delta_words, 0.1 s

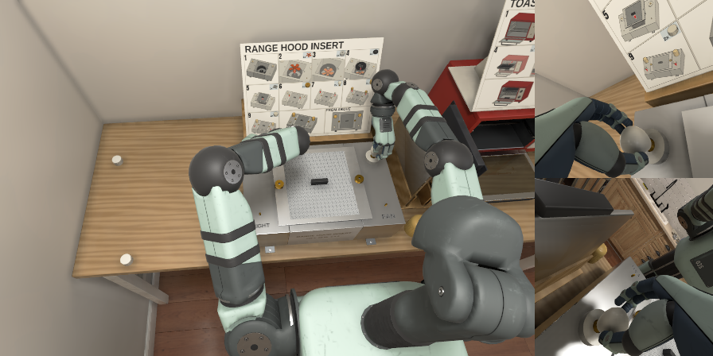R 348 798 546, -2 100 0, 15 0 -99, 35, tips 13 14 105, 20 62 105, 5 62 106, -8 34 55. L -24 797 517, 0 100 -1, 70 -1 -72, 35, tips 13 -15 105, 20 -63 106, 5 -63 105, -9 -34 55. Base. Camera 975, 1 87 49, 100 -1 0

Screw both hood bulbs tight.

R right 0 tipaway 0 close 4t500499500i500495500m500494500r500500500 L right 0 tipaway 0 close 9t500496500i500507500m500505500r500500500 B500500500
